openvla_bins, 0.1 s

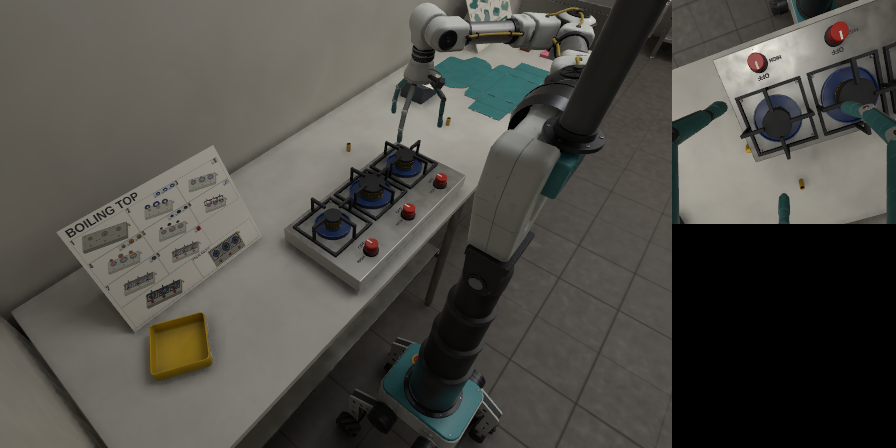R 224 -298 1239, -1 68 73, -100 0 -2, 157, tips 0 -85 200, 74 43 200, -74 43 200. Base. Camera 946, 1 -68 -73

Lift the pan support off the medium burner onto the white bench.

130 132 131 128 138 138 231 128 128 128 128 128 128 128 128 128 128 128 128
